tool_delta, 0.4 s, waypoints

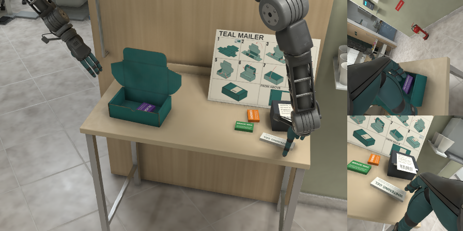R 398 945 1123, -15 99 8, 49 0 87, 96, tips 15 -11 123, 21 101 126, 4 105 125, -13 106 122. L -340 824 1449, 34 92 22, -55 1 84, 73, tips 15 -3 124, 21 -91 126, 4 -90 125, -13 -92 121. Base. Camera 1807, -1 59 81, 100 1 0

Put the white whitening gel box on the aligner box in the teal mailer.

R505526524500500501499t500500500i500504498m500499500r500500500 L500500500500500500501t500500500i500500500m500500500r500500500 B500500500
